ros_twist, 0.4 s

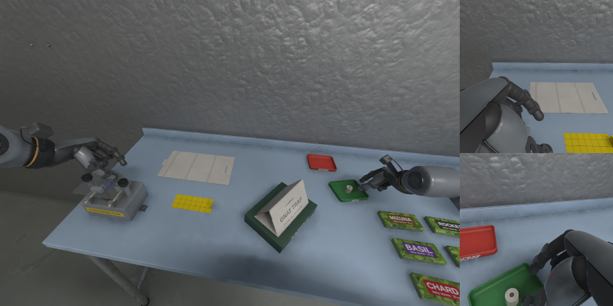R 443 -585 906, 38 29 -88, 48 -87 -8, 17, tips 17 23 124, 25 69 125, 6 44 75, -13 40 67. L 545 180 1069, -12 -55 -82, -99 10 8, 19, tips 17 -21 123, 26 -71 125, 6 -44 75, -13 -40 67. Base. Head -14 39. Camera 133 -21 1406, 75 -19 -63, -25 -97 0

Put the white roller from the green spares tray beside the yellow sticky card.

right_twist: {linear: {x: 0.007, y: 0.013, z: -0.014}, angular: {x: 0.00, y: 0.00, z: 0.00}}
right_gripper: {position: 0.016}
right_thumb: {thumb_x: 0.000, thumb_y: 0.000, thumb_z: 0.000}
right_index: {index_x: 0.000, index_y: 0.000, index_z: 0.000}
right_middle: {middle_x: 0.000, middle_y: 0.000, middle_z: 0.000}
right_ring: {ring_x: 0.000, ring_y: 0.000, ring_z: 0.000}
left_twist: {linear: {x: 0.000, y: 0.000, z: 0.000}, angular: {x: 0.00, y: 0.00, z: 0.00}}
left_gripper: {position: 0.020}
left_thumb: {thumb_x: 0.000, thumb_y: 0.000, thumb_z: 0.000}
left_index: {index_x: 0.000, index_y: 0.000, index_z: 0.000}
left_middle: {middle_x: 0.000, middle_y: 0.000, middle_z: 0.000}
left_ring: {ring_x: 0.000, ring_y: 0.000, ring_z: 0.000}
cmd_vel: {linear: {x: 0.000, y: 0.000}, angular: {z: 0.000}}
head: {pan: 0.00, tilt: 0.00}
